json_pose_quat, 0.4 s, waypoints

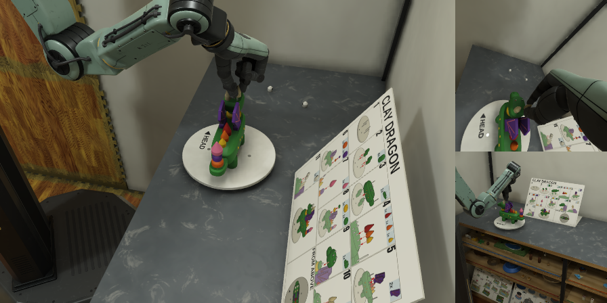R 523 -297 190, 1 0 -100, 93 37 1, 0, tips 20 44 149, 21 70 150, 8 54 76, -13 52 68. Base. Camera 251 -992 715, 24 68 -69, 94 -34 -1
{"arm": {"position": [0.523, -0.297, 0.190], "rotation": [0.002, 0.563, 0.826, 0.003], "gripper": 0.000, "thumb": [0.020, 0.044, 0.149], "index": [0.021, 0.070, 0.150], "middle": [0.008, 0.054, 0.076], "ring": [-0.013, 0.052, 0.068]}, "base": [0.000, 0.000, 0.000]}

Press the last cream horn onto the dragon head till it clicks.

{"arm": {"position": [0.523, -0.297, 0.181], "rotation": [0.001, 0.563, 0.826, 0.003], "thumb": [0.021, 0.056, 0.145], "index": [0.024, 0.058, 0.146], "ring": [-0.013, 0.051, 0.068]}, "base": [0.000, 0.000, 0.001]}
